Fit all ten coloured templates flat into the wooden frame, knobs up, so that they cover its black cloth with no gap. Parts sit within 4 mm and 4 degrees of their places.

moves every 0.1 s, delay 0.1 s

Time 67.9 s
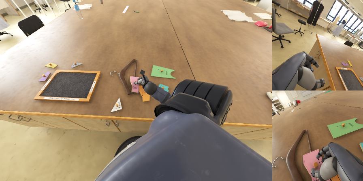C555 R507638367431562537557516580019t515523624i515570625m506544574r490540566l479539559e591619282 L358588234501546589599488504023t515480624i515427625m506456574r490460566l478461560e432623171

R498508500t500504500i500495500e499500501
R499505500t500504500i500494500e499501500
Rt500504500i500494500e499501499
R500500500t500504500i501494500
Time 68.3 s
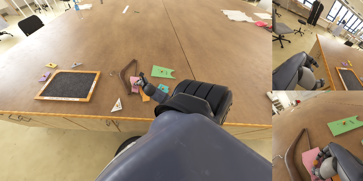C555 R506641367431562537557516580011t515528624i515564626m506544574r490540566l479539559e590619282 L358588234501546589599488504023t515480624i515427625m506456574r490460566l478461560e432623171

Rt500504500i501494500
Rt500505500i501494500
Rt500502500i500499500
R500499501t500504499i500495498r500500499
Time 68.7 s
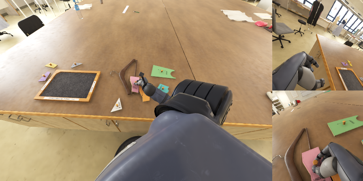C555 R506641367431562537557516580004t515532625i516558626m506544574r490540566l479539559e590619282 L358588234501546589599488504023t515480624i515427625m506456574r490460566l478461560e432623171

R499492503t501508497i502491496m500500497r500500497l500500498
R496484505t501512496i502487495
R487476508i502489496m500500497r500500497l501500497
R476473511500500499500m500500497r500500497e478508531
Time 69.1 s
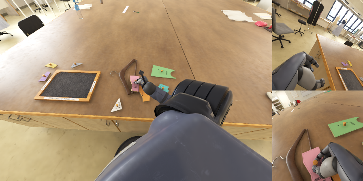C555 R506638368431562537557516580003t515533624i516557625m506544572r490540564l479539558e589619284 L358588234501546589599488504023t515480624i515427625m506456574r490460566l478461560e432623171

R460479509500500497500m500500497r500500497l501501498e462513535
R449487504500500496500m500500497r500500497l500500498e449516530
R445494493499499495500e444516520
R446497483499499495500t502511497m500500497r500501497l500500498e445514511
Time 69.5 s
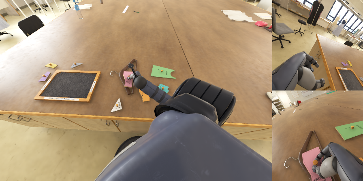C555 R487629371434565537558513580003t515533624i516557625m507544568r490540560l479540555e568626298 L358588234501547588599488505023t515480624i515427625m506456574r490460566l478461560e432623171

R447498479500500495500e445511506
R446498480500500494500m500500497r500501498l500501498e444507504
R444499483500499494500e443502505
R443500486499499495500m500501497r500501498l500501498e447494516
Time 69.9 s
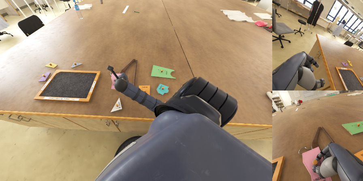C555 R464629363439571537559508581003t515533624i516557625m507544565r490541558l479540552e543629301 L358588234501547589599488505023t515480624i515427625m506456574r490460566l478461560e432623171

R443500489499500495500e448489517
R443499491500500495500e445487509
R443499491500499495500r499502499l500501500e444485501
R443499492499499495500e445482499
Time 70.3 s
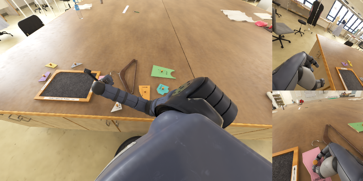C555 R439629358445575536559504581003t515533624i516557625m507545562r490542556l478541551e520624305 L358588234501547588599488505023t515480624i515427625m506456574r490460566l478461560e432623171

R443501492499499495500e448476504
R446504492499500495500e453470512
R456510494500500497500e464471514
R468515496e476477511
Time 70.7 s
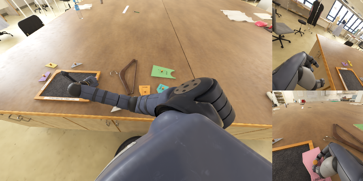C555 R418630355451579535559500581003t515533624i516557625m507545562r490543556l478542551e503615307 L358588234501546589599488505023t515480624i515427625m506456574r490460566l478461560e432623171

R484517498499499500500e489488507
R496515500e498497504
R501509501e502500502
R501503500t503512497e501500501
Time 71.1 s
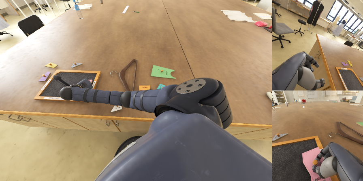C555 R409636354452580535559500581003t515533624i516557625m507545562r490543556l478542551e497609310 L358588234501546589599488505023t515480624i515427625m506456574r490460566l478461560e432623171

R501500499500500500500e500500501
hold
hold
R500500502501497502500e506501507
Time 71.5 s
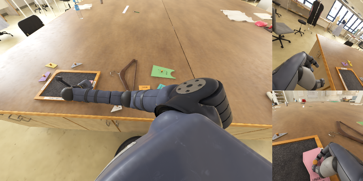C555 R409637354452580535559500581003t516533624i516557625m507545562r490543556l478542551e497609311 L358588234501546589599488505023t515480624i515427625m506456574r490460566l478461560e432623171

R500502502503494503500e512501514
R501504502502495502500
R501506501
R501508500
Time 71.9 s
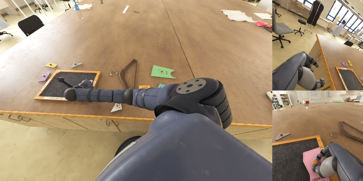C555 R409638354447578534554499584003t516533624i516557625m507545562r490543556l478542551e501609314 L358588234501546589599488504023t515480624i515427625m506456574r490460566l478461560e432623171

R500508499
R501505498
R503503497
R503501497
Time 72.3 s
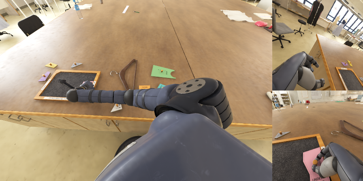C555 R409641354447578534554499584003t516533624i516557625m507545562r490543556l478542551e501610314 L358588234501546589599488504023t515480624i515427625m506456574r490460566l478461560e432623171

hold
hold
hold
Rt500506498i500495498
Rt500501500i500500501
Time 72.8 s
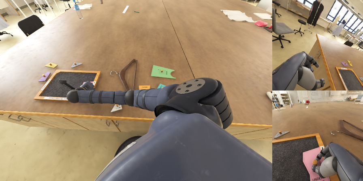C555 R410641353447578534554499584004t516533624i516557625m507545562r490543556l478542551e502611313 L358588234501546589599488504023t515480624i515427625m506456574r490460566l478461560e432623171

R500499500501500501500t500498500i500501500
Rt500497500i500502500
R500499500500500500500t501496500i500503499
R500496500t500493500i499509500m500500502r500499502l500499501
R500487500t500490500i499513500m500497504r501497503l501498505
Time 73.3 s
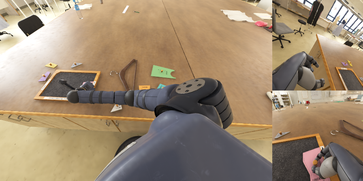C555 R410641353447577535554499584008t516530625i516560625m507545562r490543556l478542551e502611313 L358588234501546589599488504023t515480624i515427625m506456574r490460566l478461560e432623171

R502477501m500499505r500499505l500499503
R511467503500501500500i500506500m500499507r500499503l501499505
R521462506500503500500t500499500m500500506r500499506l501499504e511496515
R536471509500509500500i500501500m500500506r500499505e516500515
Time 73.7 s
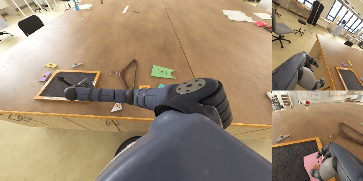C555 R412632354447577535554499584023t516520625i515572626m507543568r490541560l478540555e503610315 L358588234501546589599488504023t515480624i515427625m506456574r490460566l478461560e432623171

R547484512500514500500r500500504l500500502
R553494514500516500500l500500501
R555498515500517500500
R558501515500516500500
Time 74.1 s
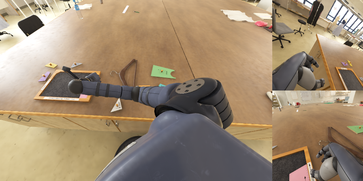C555 R430623359453577543567499574024t516520625i515573626m507543574r490540565l478539559e511612320 L358588234502546589599488504023t515480624i515427625m506456574r490460566l478461560e432623171

R559501516500515499500e530519489
R561501516500515499500e526525474
R561501515500516500500e523524470
R561501516501516500500e522519474
